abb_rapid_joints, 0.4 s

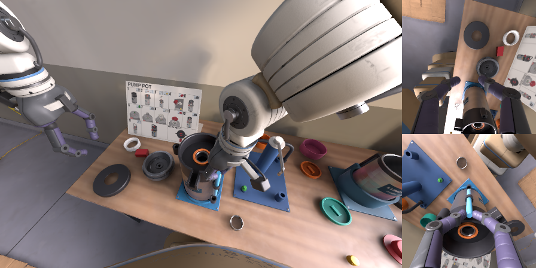R joints 136 3 -101 123 -57 24 95, 270 -46 265, 11 7 -99, -50 87 1, 8, tips 0 -12 145, 0 13 146. L joints 151 39 -124 120 -75 42 -17, 317 293 329, 0 0 -100, 100 0 0, 34, tips 0 26 146, 0 -25 147. Torso joints 484. Base. Camera 102 2 593, 68 0 -73, 1 -100 0
T_ROB_R: MoveAbsJ [135.6,3.0,-101.3,123.2,-56.9,23.9,95.1], vmax, fine, tool0;
T_ROB_R: g_MoveTo 8.4;
T_ROB_R: Set_thumb [0.0,-11.8,145.3];
T_ROB_R: Set_index [0.0,13.2,146.0];
T_ROB_L: MoveAbsJ [151.2,38.8,-124.0,120.3,-74.9,41.7,-16.8], vmax, fine, tool0;
T_ROB_L: g_MoveTo 34.0;
T_ROB_L: Set_thumb [0.0,26.0,146.2];
T_ROB_L: Set_index [0.0,-24.5,146.9];
Set_torso [484.1];
Set_base [0.0,0.0,0.0];

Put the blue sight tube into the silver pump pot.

T_ROB_R: MoveAbsJ [131.5,1.1,-104.1,124.9,-56.1,17.4,96.4], vmax, fine, tool0;
T_ROB_R: g_MoveTo 0.0;
T_ROB_R: Set_thumb [0.0,-0.1,140.1];
T_ROB_R: Set_index [0.0,-4.5,137.9];
T_ROB_L: MoveAbsJ [151.2,38.8,-124.0,120.4,-74.9,41.7,-16.6], vmax, fine, tool0;
T_ROB_L: g_MoveTo 33.7;
T_ROB_L: Set_index [0.0,-24.4,146.9];
Set_base [0.1,0.1,0.0];
